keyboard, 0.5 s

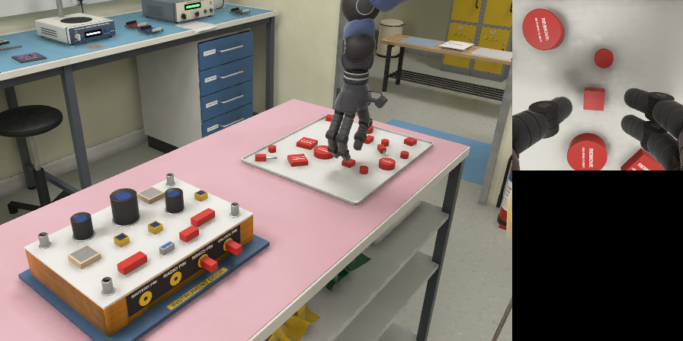R 244 558 1201, 1 100 -1, -69 0 -73, 52, tips 0 -38 177, 15 37 178, -15 37 178. Base. Camera 616, 0 46 89, 100 0 0

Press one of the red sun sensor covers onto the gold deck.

> f11 w5 x18 thumb 0 12 -2 index 0 -9 -1 middle 0 -9 -1
